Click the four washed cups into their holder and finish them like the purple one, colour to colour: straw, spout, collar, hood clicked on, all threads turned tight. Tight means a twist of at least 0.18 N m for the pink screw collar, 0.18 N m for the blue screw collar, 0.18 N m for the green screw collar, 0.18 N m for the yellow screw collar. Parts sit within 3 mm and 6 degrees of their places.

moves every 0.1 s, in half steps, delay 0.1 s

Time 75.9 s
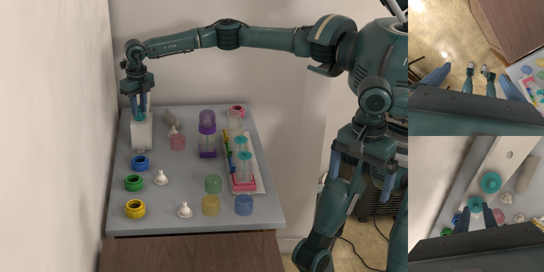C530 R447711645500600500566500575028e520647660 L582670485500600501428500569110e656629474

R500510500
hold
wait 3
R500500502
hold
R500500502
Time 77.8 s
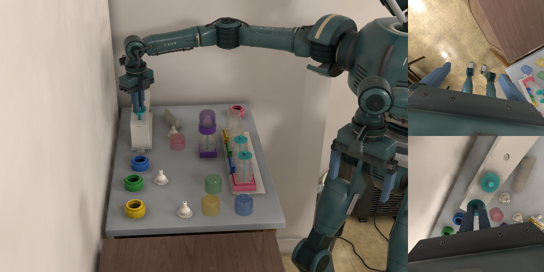C530 R447705645500600501566499575011e520646660 L582670485500600501428500569110e655629474

R508388500
R522390495
R550410490
R577432485500500500500
R601458480
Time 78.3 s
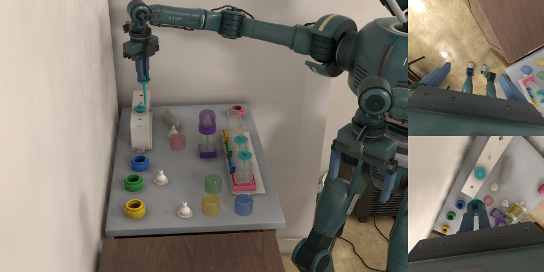C530 R455677644501600501566499575011e523640664 L582670485500600501428500569110e655629474

R613480476
R619494473
R619504473
R621506473e550516548
R619506473e546518538 Le500502500
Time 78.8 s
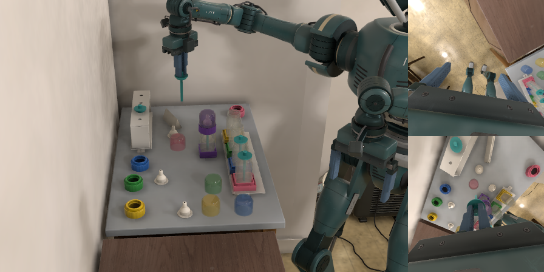C530 R487672637500600501566499575011e537642683 L582670485500600501428500569110e655629474

R619508473
R619512471e543500534
R617524473e545490534
R609540476e547490530
R581564481e539494525
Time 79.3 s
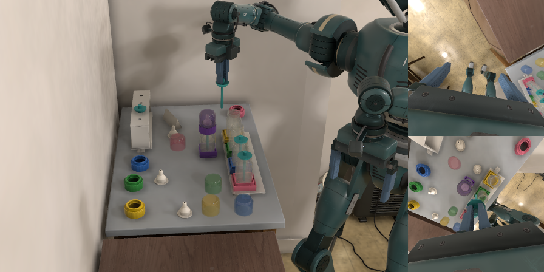C530 R521678630500600502566499575011e552643695 L582670485500600501428500569110e655629474

R550586488e531496519
R524604493e522494511 Le498500500
R508608498e510492506
R502588500500500500500e500494502
R502560500
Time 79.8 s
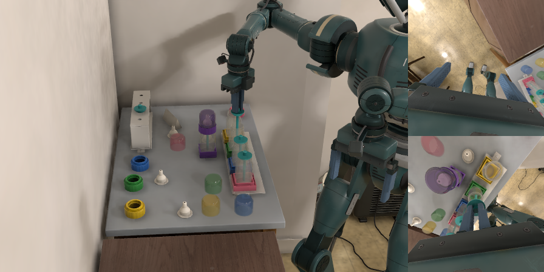C530 R528703629501600501566498575011e556642697 L582670485500600501428500569110e655629474

R502530500
hold
hold
R498506498
R498512496498500500500
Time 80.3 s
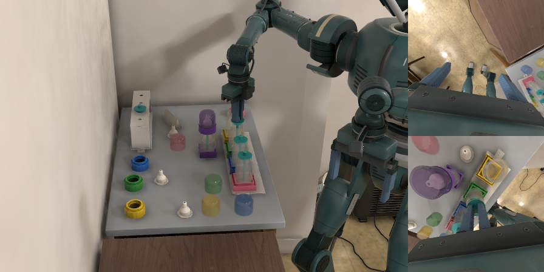C530 R528707629501600501566499575011e556641697 L582670485500600501428500569110e655629474

R498512498
R500512500
R500512500
R500510500
hold
